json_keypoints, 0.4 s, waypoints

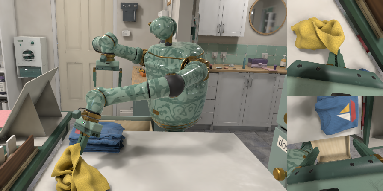R 464 10 1064, 5 5 -100, 91 -42 2, 110. L 701 296 892, 42 11 -90, 26 -97 0, 3. Base. Camera 944 1131 1346, -51 -82 -26, -85 52 3
{"right": {"points": [458.6, 4.2, 1184.2, 405.3, 37.1, 1063.0, 523.0, -17.6, 1065.8]}, "left": {"points": [651.4, 282.9, 999.9, 704.4, 285.2, 891.6, 698.4, 307.6, 891.6]}, "base": [0.0, 0.0, 0.000]}

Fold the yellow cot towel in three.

{"right": {"points": [449.3, -13.2, 1191.3, 397.6, 24.7, 1070.8, 516.6, -27.1, 1073.4]}, "left": {"points": [631.5, 288.7, 1054.9, 684.5, 289.7, 946.5, 678.1, 313.5, 946.4]}, "base": [-0.4, 0.3, -0.001]}
